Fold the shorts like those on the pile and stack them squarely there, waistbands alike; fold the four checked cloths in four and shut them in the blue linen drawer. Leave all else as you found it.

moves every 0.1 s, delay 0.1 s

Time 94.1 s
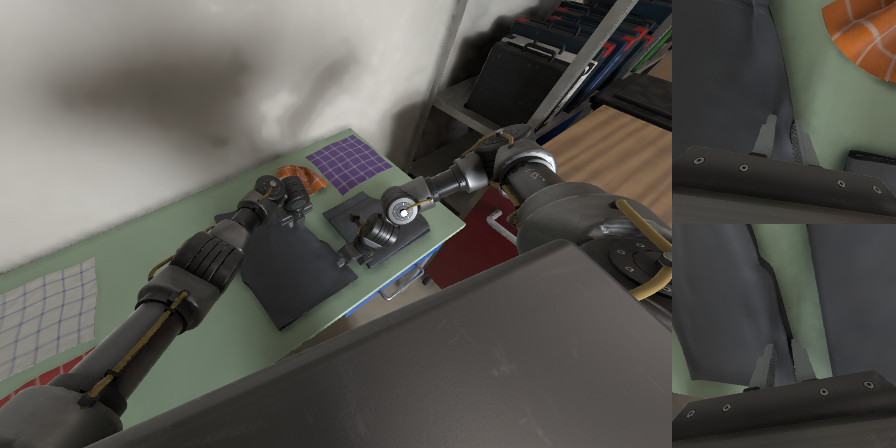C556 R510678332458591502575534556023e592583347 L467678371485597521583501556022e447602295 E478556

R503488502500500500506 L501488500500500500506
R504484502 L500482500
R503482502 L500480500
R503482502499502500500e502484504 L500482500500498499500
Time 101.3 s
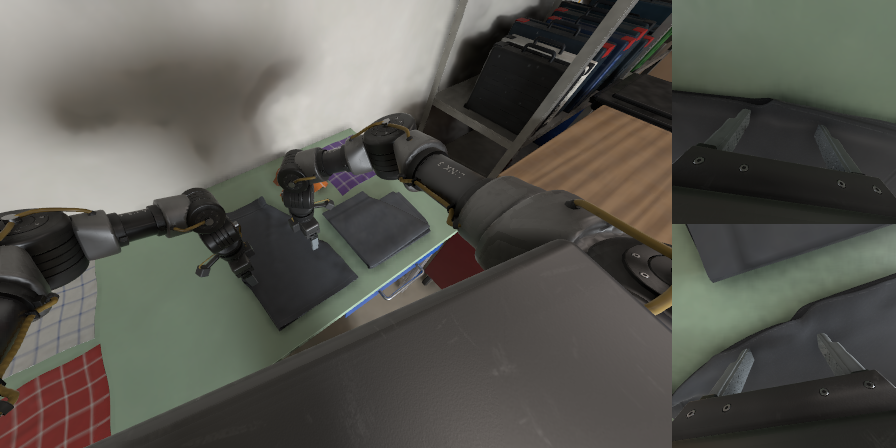C556 R480678355500600500557500418090e533579349 L435678325500600500444500583090e394580291 E478556

hold
hold
hold
R500501500 L500501500
R500503500 L500503500
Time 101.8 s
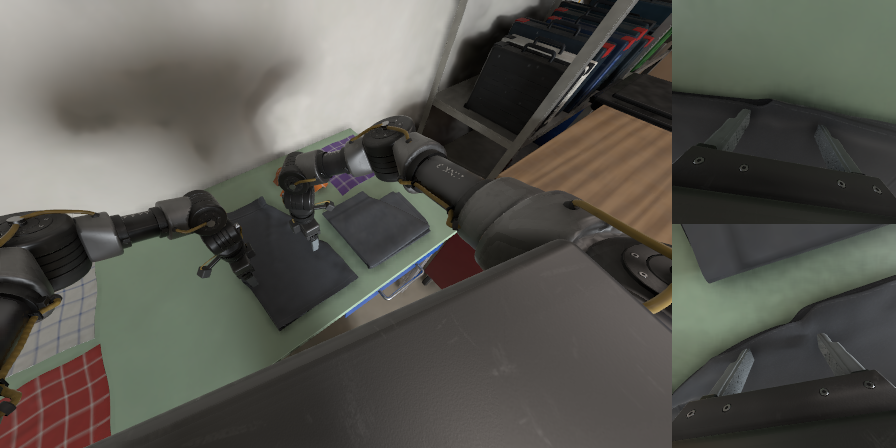C556 R480679355500600500557500418090e533580348 L435679325500600500444500583090e394580291 E478556

R500505500 L500504500
R500505500 L500505500
R500505500 L500505500
R500505500 L500505500
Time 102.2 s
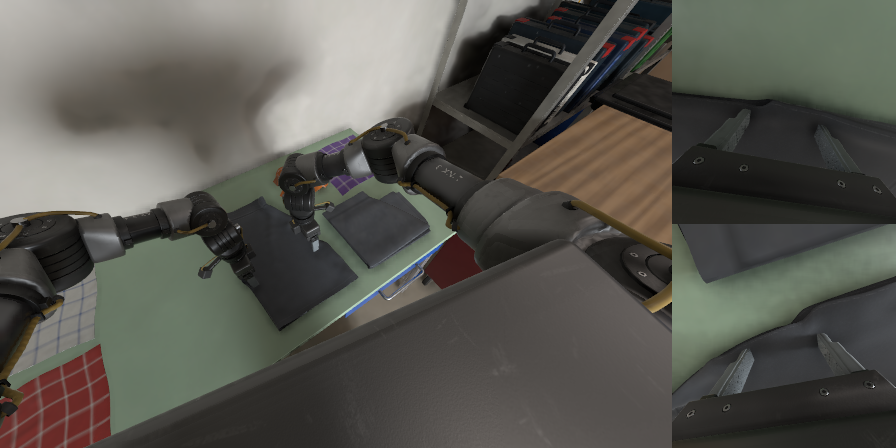C556 R480680355500600500557500418090e532581348 L435680325500600500444500583090e395581291 E478556

R500505500 L500505500
R500505499 L500505500
hold
hold
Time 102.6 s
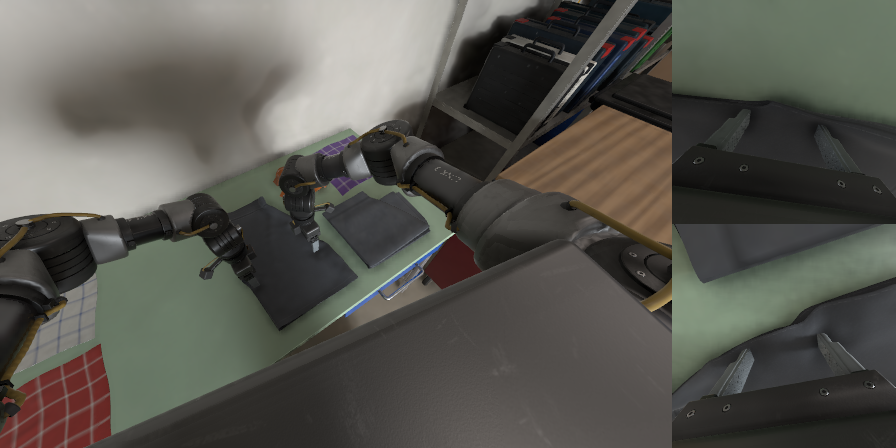C556 R480681356500600500557500418090e532582348 L435681325500600500444500583090e395582292 E478556

R500505500 L499505500
hold
hold
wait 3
R500505500500500500496 L500504500500500500495
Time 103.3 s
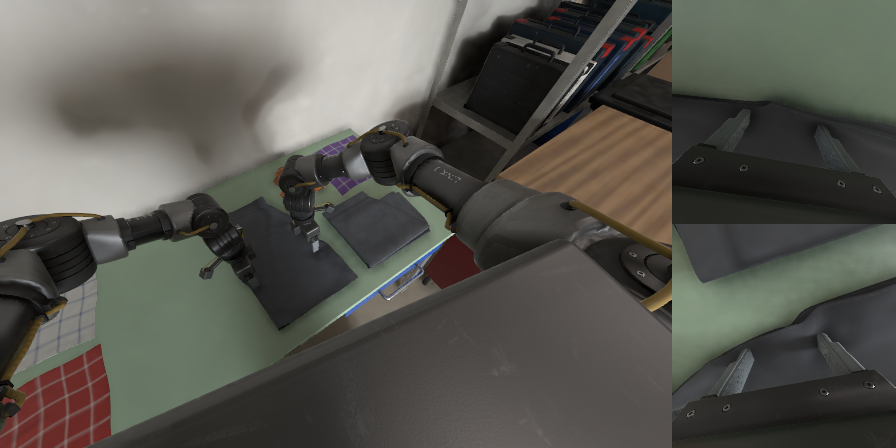C556 R480681356500600500557500418090e532582348 L435681325500600500444500583090e395582292 E478556

hold
L499505500
hold
hold
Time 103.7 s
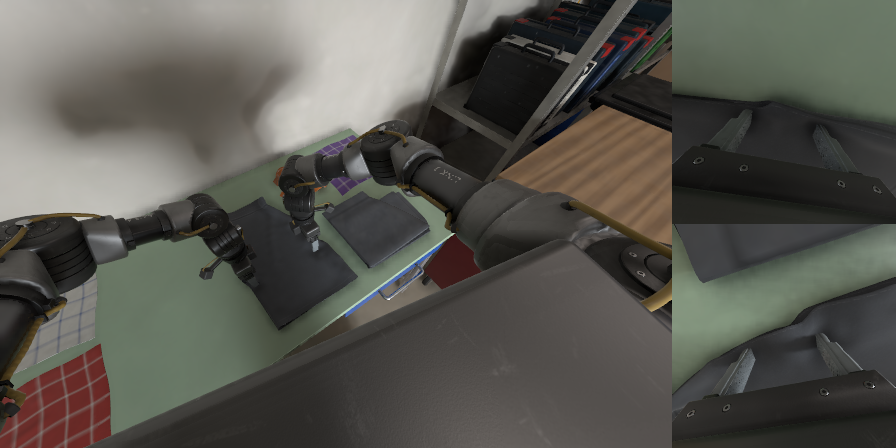C556 R480681356500600500557500418087e532582348 L435681325500600500444500583086e395582292 E478556

hold
R500505500500500500495 L499505500500500500496
hold
hold
hold
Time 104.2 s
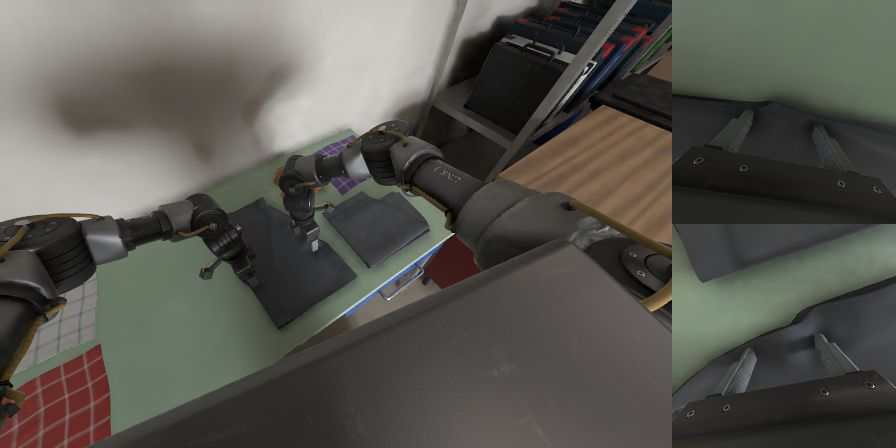C556 R480681356500600500557500418082e532582348 L435681325500600501444499583083e395582291 E478556

R500505501500500500496 L499505500499500500495
hold
hold
hold
R500506501500500500495 L499505499500499500495
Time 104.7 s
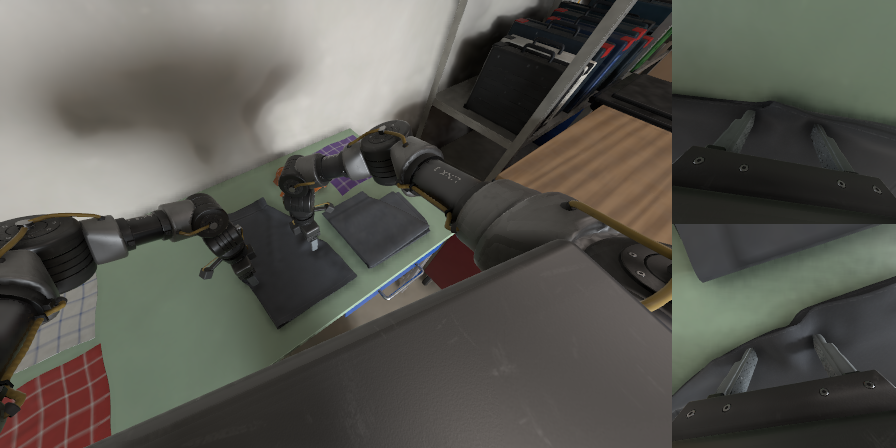C556 R480681356500600500557500418079e532582348 L435681325500600500444500583078e395582292 E478556

hold
R501505500
L498505500
R501505501500500500495 L498505500499500500496
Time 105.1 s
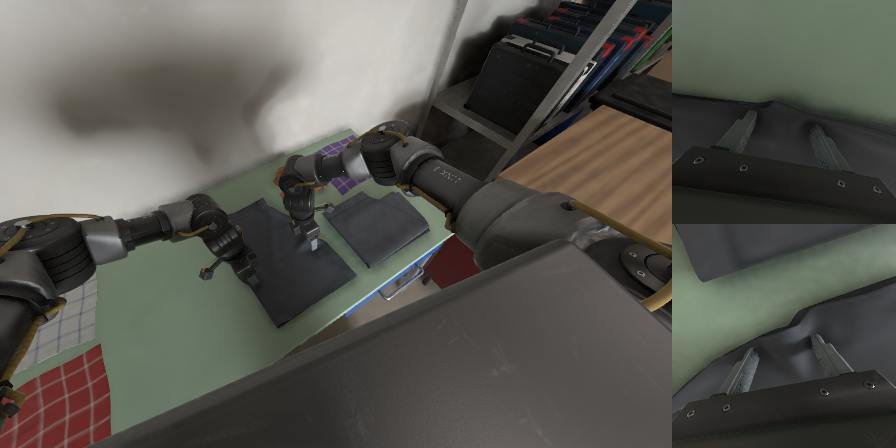C556 R480681356500600500557500418074e532582348 L435681325500600501443499582074e394582291 E478556

hold
hold
hold
R501506501500500500496 L499506499500500500495
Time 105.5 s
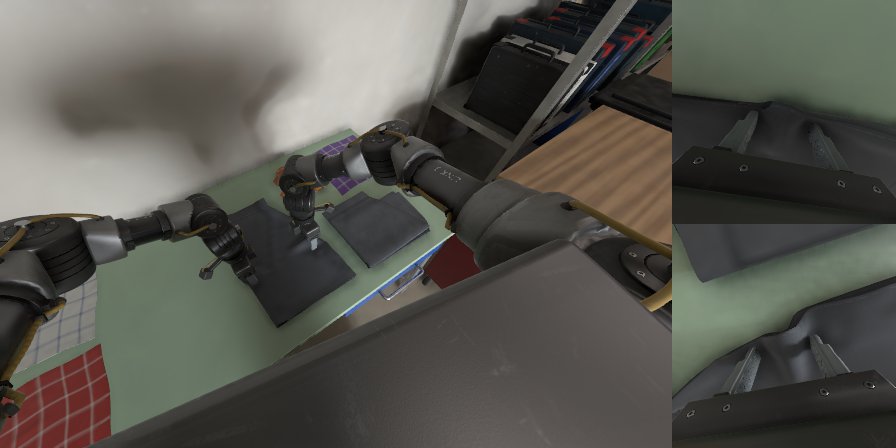C556 R480681356499600500557500418070e532582348 L435681325500600500443500582071e395582291 E478556

hold
L499505499
R501505501
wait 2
R501505501500500500494 L499505499499500501494
